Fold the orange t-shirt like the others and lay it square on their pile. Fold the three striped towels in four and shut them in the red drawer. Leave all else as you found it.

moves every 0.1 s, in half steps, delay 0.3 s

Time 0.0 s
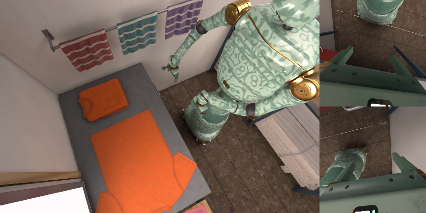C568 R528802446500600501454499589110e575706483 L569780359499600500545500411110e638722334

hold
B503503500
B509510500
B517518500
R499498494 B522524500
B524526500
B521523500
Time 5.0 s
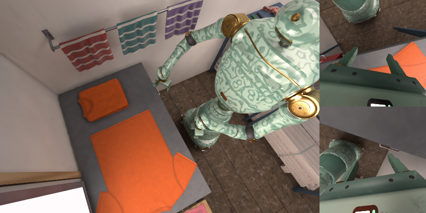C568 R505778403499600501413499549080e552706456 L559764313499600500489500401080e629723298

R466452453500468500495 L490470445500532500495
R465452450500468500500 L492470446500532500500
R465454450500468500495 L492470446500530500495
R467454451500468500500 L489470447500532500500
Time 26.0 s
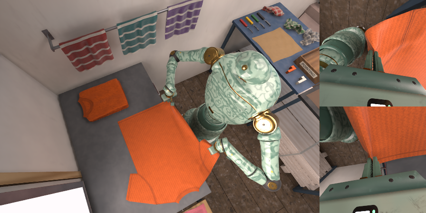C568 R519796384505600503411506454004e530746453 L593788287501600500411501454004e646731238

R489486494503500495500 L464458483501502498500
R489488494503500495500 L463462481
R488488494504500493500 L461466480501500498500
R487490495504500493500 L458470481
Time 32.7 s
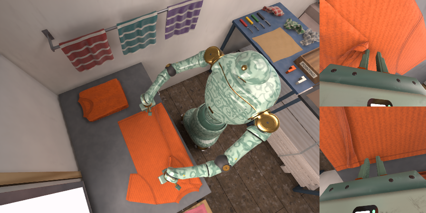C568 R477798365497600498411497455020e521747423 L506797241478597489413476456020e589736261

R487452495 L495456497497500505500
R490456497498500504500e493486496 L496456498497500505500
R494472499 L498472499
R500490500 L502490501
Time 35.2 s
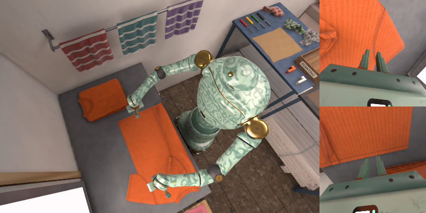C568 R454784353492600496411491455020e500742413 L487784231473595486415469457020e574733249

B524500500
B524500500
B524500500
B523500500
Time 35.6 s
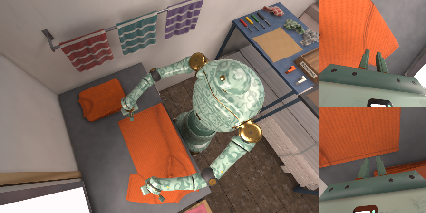C568 R445784349492600496411491455020e491742408 L477784226473595486415469457020e565733244

B524500500
B524500500
B523500500
B523500500
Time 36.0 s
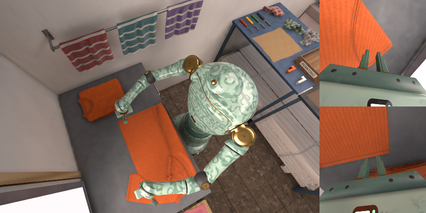C568 R436784344492600496411491455020e482742404 L468784222473595486415469457020e555733239

B522500500
B521500500
B521500500
B520500500
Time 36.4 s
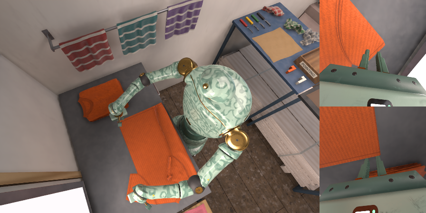C568 R427784340492600496411491455020e473742399 L459784217473595486415469457020e546733235

B519500500
B517500500
B516500500
B514500500
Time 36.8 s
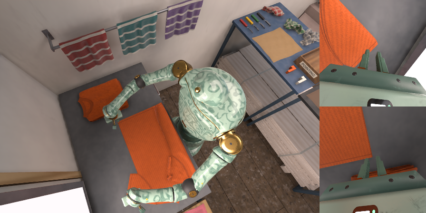C568 R419784336492600496411491455020e465742395 L452784213473595486415469457020e539733231

B513500500
B512500500
B510500500
B508500500
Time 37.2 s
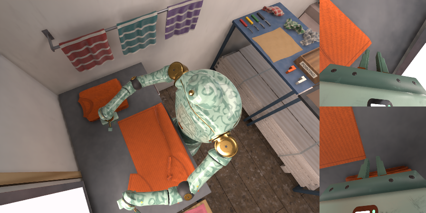C568 R413784333492600496411491455020e460742392 L446784210473595486415469457020e533733228

B507500500
B505500500
B503500500
hold
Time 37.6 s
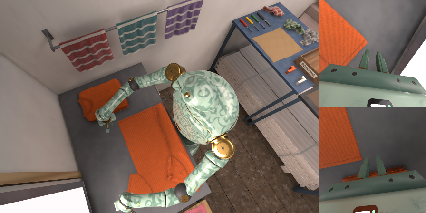C568 R410784331492600496411491455020e456742391 L443784209473595486415469457020e530733226

hold
hold
R526504516501500498505 L517504520505500491505
R550512530503500495510 L533512540509500482510
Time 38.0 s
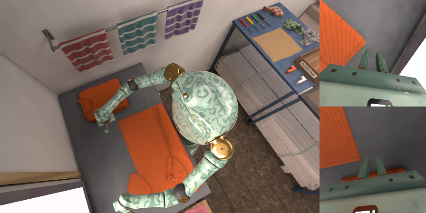C568 R409784331492600496411491455020e456742390 L442784208473595486415469457020e529733226

R558518537504500493500 L537518546510500480500
R553522532504500493505 L533522540510500480505
R543528525504500493500 L528526533511500479500
R536532521504500493503 L523530525511500479503
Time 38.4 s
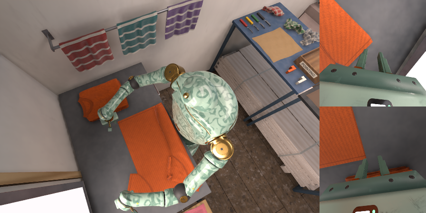C568 R417787336495600497411494454030e458744397 L447787215482598491413480456030e530734226

R529534517503500495500 L518534518509500482500
R520538513502500496500 L511536510506500488500
R516546508 L507542504504500493500
R511550506 L504544502
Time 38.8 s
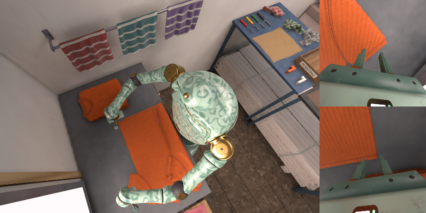C568 R425793340499600500411499454038e461747403 L452794220496600499411496455038e526735230

R505532503 L502530501
hold
hold
hold
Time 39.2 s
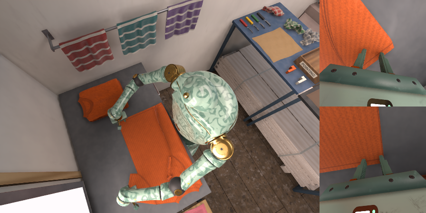C568 R428803341500600500411500454038e464751404 L453802221500600500411500455038e524737234

hold
hold
R500498500
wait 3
L500500500
R500502500 L500502500
R500504500 L502504501
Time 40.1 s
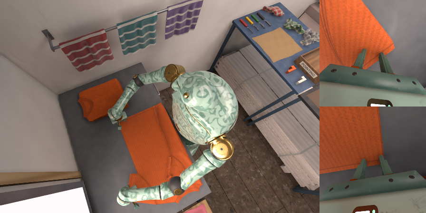C568 R427802341500600500411500454038e464751404 L453802221500600500411500455038e524737234

R502504501 L503504499
R502504501 L503504499
R500504500 L502504501
R501504498
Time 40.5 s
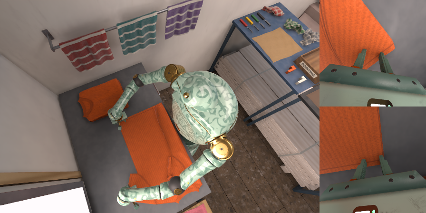C568 R427803341500600500411500454038e464751403 L453803221499600500411500455038e524737234

R501504498
hold
hold
R502504501500500500495 L502506501501500498495
R504504502 L504506502
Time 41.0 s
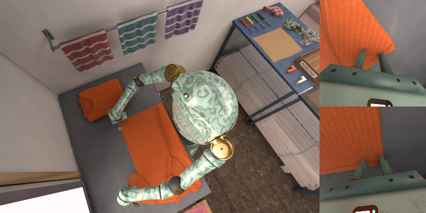C568 R427804341500600500411500454038e464751403 L453803221499600500411499455038e524737235

R506506501500500500492 L507506504501500498495
R508504502 L507504504
R507504504498500499494 L508506502500500500494
R507506504 L510506503
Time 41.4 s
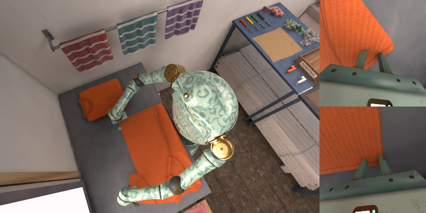C568 R428804342500600500411500454029e464751404 L453803221499600500411499455029e524737234

R505506503500500500495 L509504505499500497495
R507504504 L507506504
R507504504500500500495 L507506504501500498495
R507504504 L509506505
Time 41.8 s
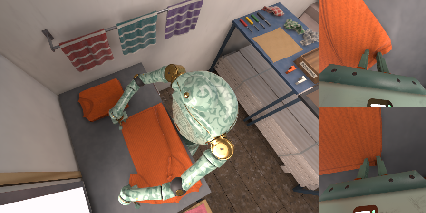C568 R429804342500600500411500454018e465751405 L455803221499600500411499455019e526738233

R507506504501500498493 L509506505501500498493
R509506505501500498493 L511504506501500498493
R509504505 L509506505
hold
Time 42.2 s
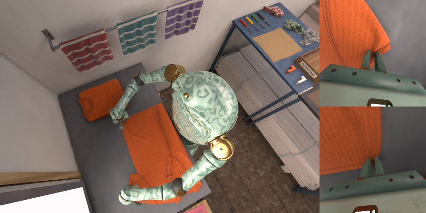C568 R430804342500600500411500454005e465751406 L456803222499600500411499455005e527739232

R504506502
hold
hold
hold
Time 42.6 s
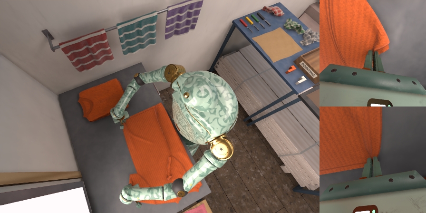C568 R431804343500600500411500454005e465751406 L456803222499600500411499455005e528739232

R505498503498500504500 L509482505500500500500
R507488504497500505500 L515460506499500502500
R509482505496500507500 L519448507
R509480505496500507500 L521450511499500502500
R509480505496500507500 L523452512499500502500
R508480506496500507500 L526454511499500502500
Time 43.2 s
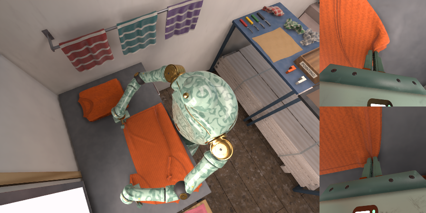C568 R432802343496600498411496454005e466751409 L459796223498600499411498455005e532739227

R511482506496500507500 L529456513499500502500
R512484506496502507500 L533458515499500502500
R512484506496500507500 L536460518499500502500
R512484506496500507500 L537462519499500502500
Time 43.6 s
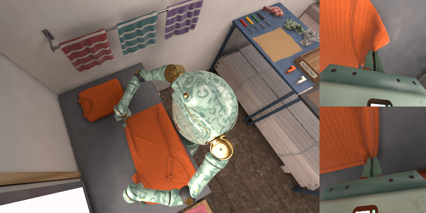C568 R434798344491599495412490454005e467750413 L464786226496600498411496455005e539737221

R514486507496500507500 L540466518499500502500
R514488507496500507500 L542470519499500502500
R514488507496500507500 L542472519499500502500
R516488508496500507500 L544474520
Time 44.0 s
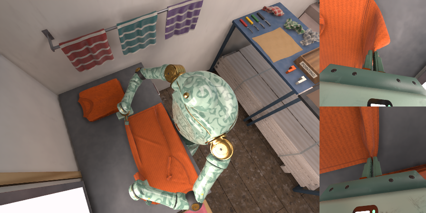C568 R437795346485599493412484455005e468749417 L472778230494600497411493455005e545735216

R518490509497500505500 L545478521499500502500
R518492509497500505500 L547482522
R518494509496500507500 L549486523499500502500
R516494508496500507500 L547488522
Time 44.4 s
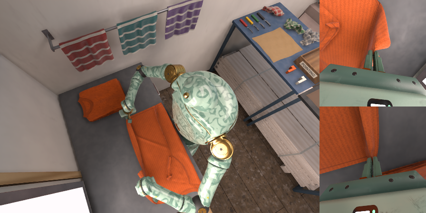C568 R440792347480598490413478456005e470748422 L482773234492600496411491455005e553732211

R518496509496500507500 L549494523501500503500
R515498510496500507500 L549500523
R518500509496500507500 L549502523499500502500
R518500509496500507500 L549504523
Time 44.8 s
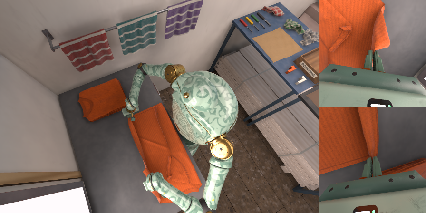C568 R443791349475596487415472456005e472747426 L492771239490599495412489455005e560729208

R518502509496500507500 L549508523499500502500e533506497
R516502508496500507500 L547512522499500502500
R516504508496500507500 L547516522499500502500
R516506508496500507500 L545520521499500502500
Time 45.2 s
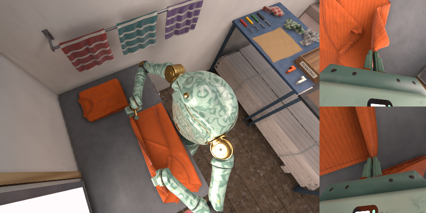C568 R447791351470594485416466457005e475746430 L503772244488599494412487455005e568729206

R516508508496500507500 L544524520499500502500
R514508507496500507500 L542528519499500502500
R514510507496500507500 L540532518499500502500
R514512507496502507500 L538536518499500502500
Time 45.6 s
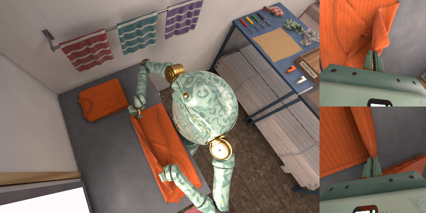C568 R450793353465592482418461458005e478746434 L512776248487599493412485455005e575731206

R512514506496502507500 L535540516498500504500
R511514506496500507500 L529544513
R509516505495500509500e522504514 L524546510499500502500
R509516505495500509500e523506512 L524546510496500503500
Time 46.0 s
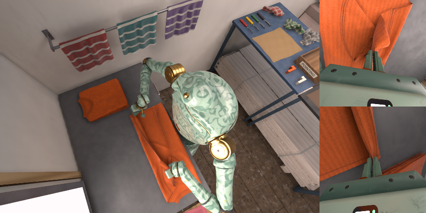C568 R453795354460589480420455460005e482746437 L520784252485599492412483455005e582733207

R507516504496500507500 L524546510
R505516503496500507500 L518544509498500504500
R504510502497500505500 L509528505
L504510502
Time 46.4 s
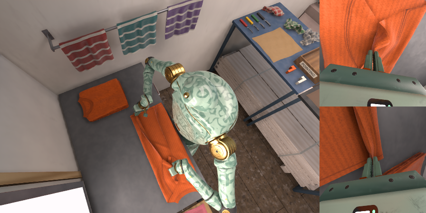C568 R455799355455586477423449461005e486747439 L525794254483598491413481455005e587737210

hold
hold
hold
hold
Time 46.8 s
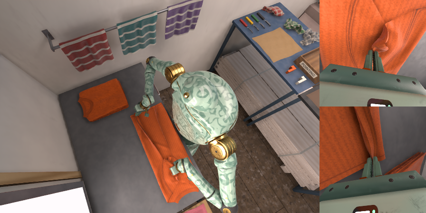C568 R455800355453585476424447462005e487747440 L527798255482598491413480455005e589739210

hold
R500500500 L498498499
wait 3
R504500502503500495500 L502502501501500498500
R509500505506500489500 L502504501
R509500505506498488500 L500504500502500496500
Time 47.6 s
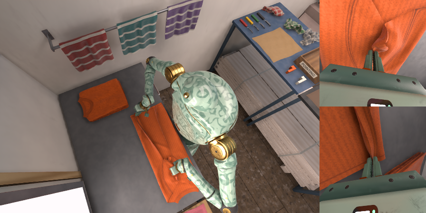C568 R455800355453585476424447462005e487747440 L526798255482598491413480455005e589739210

R508500506506498489511 L500504500502500496511
R504500505504500493500
L502500501
hold
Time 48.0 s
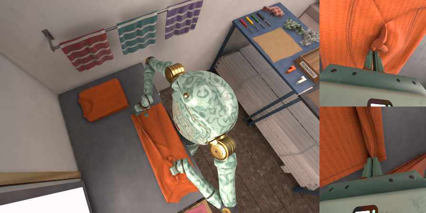C568 R457800356460589479421455459006e486747439 L526799255484598492412482455017e588739210

hold
hold
R517502507505500491500 L518500505504500493500
R531504514508500484500 L536500509507500486500
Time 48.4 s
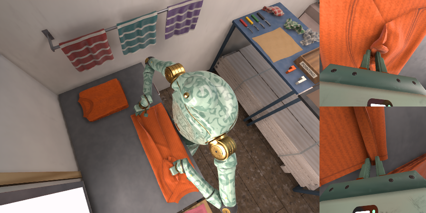C568 R457800356461590480420456459016e485747439 L526799255484598492412482455016e588739210

R535504516510500480500 L543500513508500484500
R532504517511500479500 L541500512508500484500
R530504516511500479500 L537500510508500484500
R528502515511500479500 L534500509509500482500
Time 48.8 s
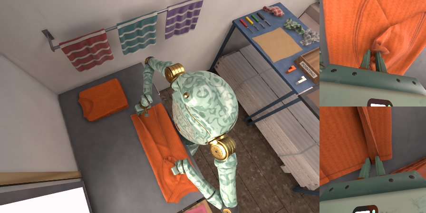C568 R462801358470594484416466457016e485746439 L532799256492600496411491455016e590737210

R525502513511500479500 L529500508509500482500
R521500511510500480500 L524500506508500484500
R519500507510500480500 L517500502507500486500
R512498506509500482500 L512498499507500486500
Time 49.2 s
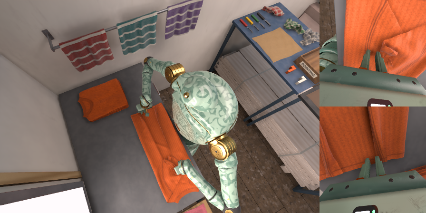C568 R468802361485599492412483455016e482746438 L540799258504600502411505454016e591735209

R509492505506500488500 L508492497506500488500
R507486504505500491500 L506486497505500491500
R507478504505500491500 L505480498505500491500
R504470505505500491500 L504474497505500491500
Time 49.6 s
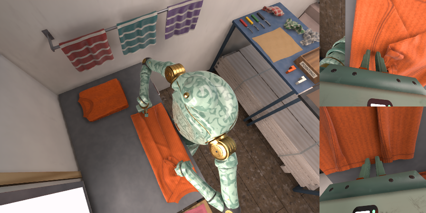C568 R471801363497600498411497455016e480745436 L542799258515599507412516455016e590734208

R503464504505500491500 L504470497505500491500
R504460505505500491500 L505466498505500491500
R505456503505500491500 L505462498505500491500
R504456502505498491500 L504464497504500493500
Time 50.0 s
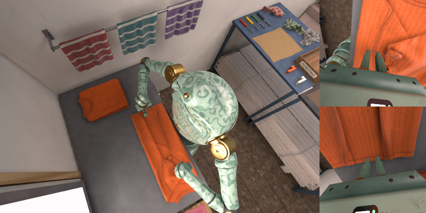C568 R472795364504600501411504455016e476742435 L543794258521597511414523456016e588732207

R502472501 L501478498503500495500
L502492501
L502498501
hold
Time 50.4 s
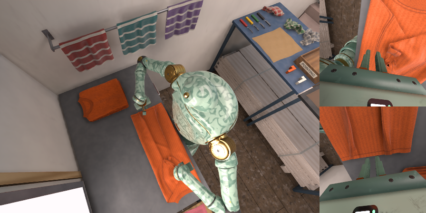C568 R473787364509600504412510454016e471738433 L544787257526596513415529456016e587728206

hold
hold
R502498488499488502503 L467496508499514506503
R504496475498472504507 L435494513499528511506
R504496471496466503500e490524468 L421494518500534513500
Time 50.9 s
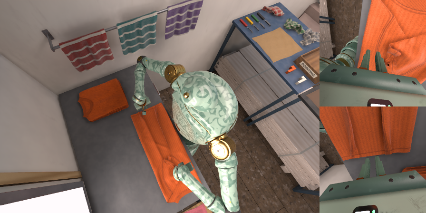C568 R473787364509599504412510454016e471738433 L544787257526596514415530456016e587728206

R506496471496466503503e493524469 L422494520500534513504
R510496472496468503500 L423494523499534515500
R510496472496468503503 L422494525499534515503
R508498471496466503500 L421496527500532513500e431528529
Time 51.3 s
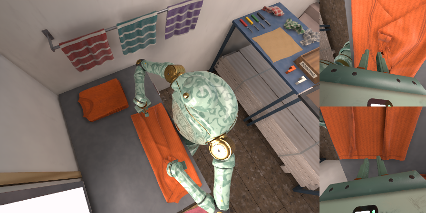C568 R474786358506600504424507436026e469742427 L529786261520598508405522477026e572735208

R508498471496466503503 L420496528500532513503
R510498472495466504500 L423498532499532515500
R510498472495466504504 L422498534499534515503
R510498472496468503500 L422498534499534515500
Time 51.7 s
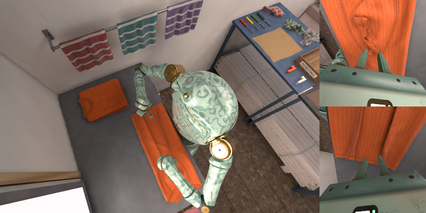C568 R476786352504600503442505419032e467746420 L512785266512599503401512501032e556740214

R512498472498468504500e500520469 L421500536500534513500
R515500472498466504500 L423500536499534511500
R515500472497464501500 L423500539499534506500e445520557
R514500473498464499500e491506470 L424502542501536503500e445520564
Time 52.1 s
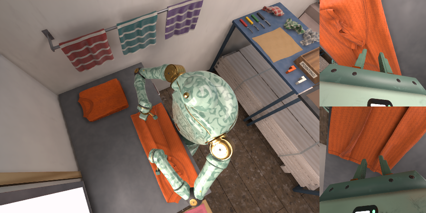C568 R478786346500600501464501407036e467749414 L495785274503600501404503527035e543744223

R516502474500464500500e486498470 L423504544502536501500
R516504474500466500500e492502469 L422506545501534503500
R516504473500464500500 L422506550501536503500
R516504474500464500500e498508470 L426508552501536503500
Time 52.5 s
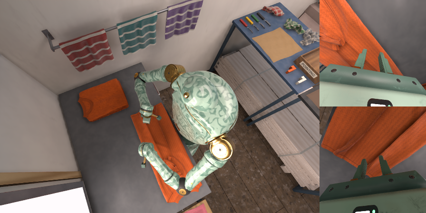C568 R481786340500600501490501400036e465751407 L478785283501600500414501551035e530747236

R516504474499464502500e494502472 L423510553501536503500
R517506475497464501500e499506472 L422512554499536502500
R517508475498466499500 L424510555499534502500
R518508473500466500500e502508470 L422512559501536503500
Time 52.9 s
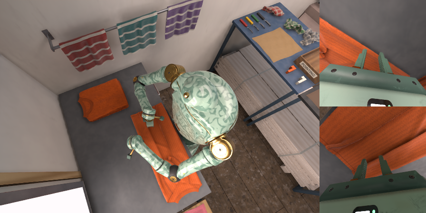C568 R484787334499600501518501402036e464752400 L461787294501600500431500572035e519748254

R517508475500466500500e497500471 L427512554501534503500
R512504486500478500500 L453506534501520503500
R505500496 L483502511501506503500
hold
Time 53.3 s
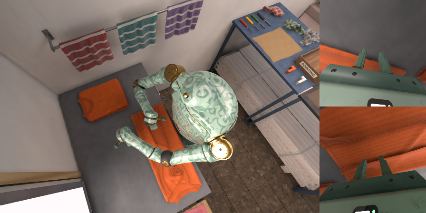C568 R488789328499600500542501409036e464753393 L445789306501600500452501588035e509739274

hold
L500500500
hold
B499498500
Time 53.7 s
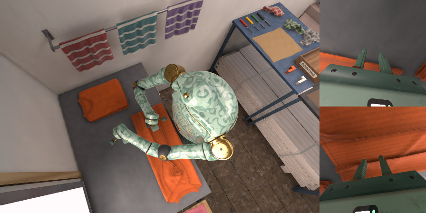C568 R488789328500600500545501411036e464753392 L443789307500600500455500589035e508738277

B495494500
B488487500
B482479500
B478474500
